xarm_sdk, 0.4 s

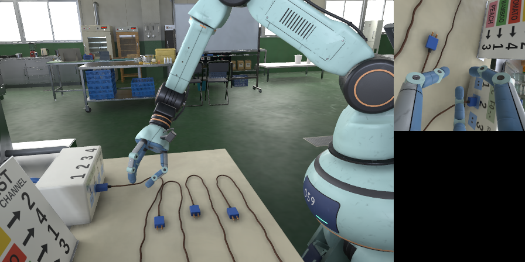R 519 -113 94, 41 55 -72, 91 -22 35, 42, tips 0 -29 147, 25 14 147, -25 15 146. Base. Camera 469 557 445, -15 -93 -32, -99 17 -2
arm.set_servo_cartesian([518.6, -113.4, 93.6, 153.8, -36.5, 92.8])
arm.set_gripper_position(251)
arm.move_thumb(0.0, -29.1, 146.8)
arm.move_index(25.0, 14.5, 146.6)
arm.move_middle(-24.9, 14.7, 146.4)
base.move(0.0, 0.0, 0.0)

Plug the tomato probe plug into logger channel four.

arm.set_servo_cartesian([495.2, -91.4, 81.3, 154.2, -36.8, 110.0])
arm.set_gripper_position(252)
arm.move_index(24.9, 14.5, 146.7)
arm.move_middle(-25.0, 14.6, 146.3)
